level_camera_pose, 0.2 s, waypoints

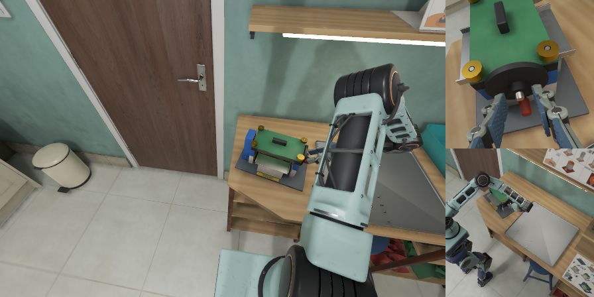R 377 614 472, -65 71 28, 40 0 92, 37. Base. Camera 736, 0 77 64, 100 0 0
R594654368435571528540500592037 B500500500

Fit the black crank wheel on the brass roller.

R598648366435570528540500592037
